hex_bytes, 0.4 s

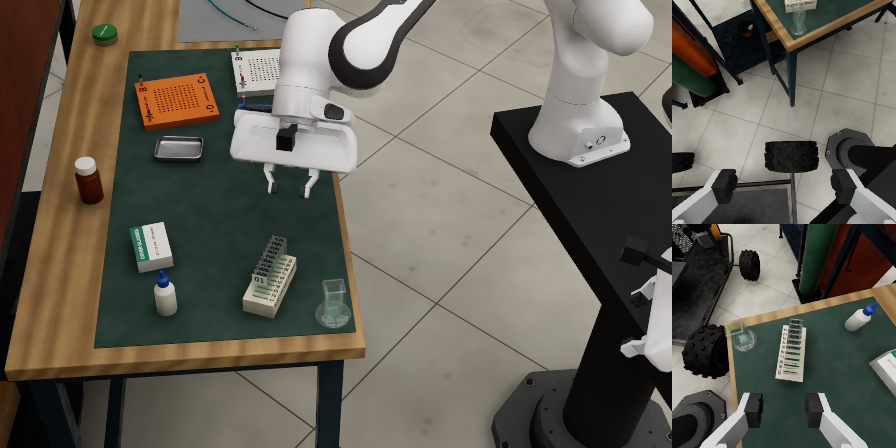R -46 924 1039, -11 71 -70, -99 1 16, 35. L 411 854 718, -58 79 17, 37 8 93, 80. Camera 1080, 2 69 72, 100 -3 0

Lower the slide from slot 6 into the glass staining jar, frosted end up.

987884AE370C7E690B8EA800800800800800800000
